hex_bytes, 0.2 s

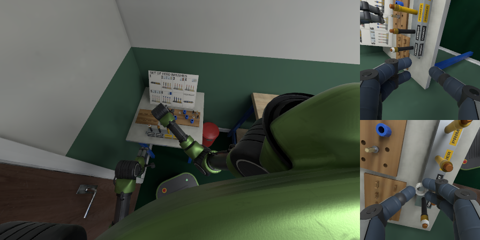R -122 754 434, -1 100 3, 22 3 -98, 11, tips 0 -15 145, 12 12 147, -12 14 147. L -207 731 192, 5 66 75, -4 75 -66, 26, tips 0 22 145, 12 -21 147, -12 -21 147. Base. Head -22 60. Camera 924, 0 86 50, 100 0 0

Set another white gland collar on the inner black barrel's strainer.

6F88667F07CF802782FFF800800800800800800800800800800800800800800800CB4800800800800800800800800800800800800800800
